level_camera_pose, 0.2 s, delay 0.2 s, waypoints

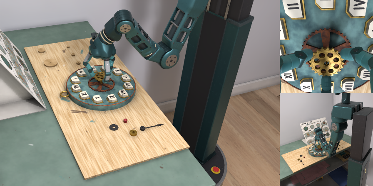R -74 813 1190, 0 100 0, 100 0 -9, 52, tips 0 -34 152, 30 17 152, -30 17 152. Base. Camera 889, 5 60 80, 100 -9 0
R482703548500600500600500491052t500500500i500500500m500500500 B500500500

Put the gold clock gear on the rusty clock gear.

R482708548500600500600500491038t500508497i490494497m509495497
